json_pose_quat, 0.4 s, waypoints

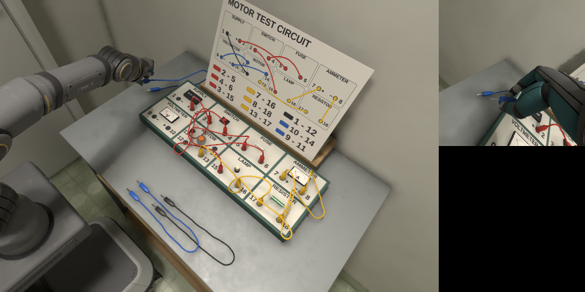R 551 74 123, 3 22 -98, 98 17 7, 2, tips 13 28 104, 13 48 105, 6 38 53. Base. Camera 219 -493 744, 42 33 -84, 67 -74 4
{"arm": {"position": [0.551, 0.074, 0.123], "rotation": [0.058, -0.635, -0.764, -0.094], "gripper": 0.002, "thumb": [0.013, 0.028, 0.104], "index": [0.013, 0.048, 0.105], "middle": [0.006, 0.038, 0.053]}, "base": [0.000, 0.000, 0.000]}

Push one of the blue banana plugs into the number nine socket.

{"arm": {"position": [0.530, 0.040, 0.136], "rotation": [-0.163, -0.642, -0.746, 0.063], "gripper": 0.000, "thumb": [0.015, 0.043, 0.098], "index": [0.016, 0.033, 0.099], "middle": [0.006, 0.037, 0.053]}}
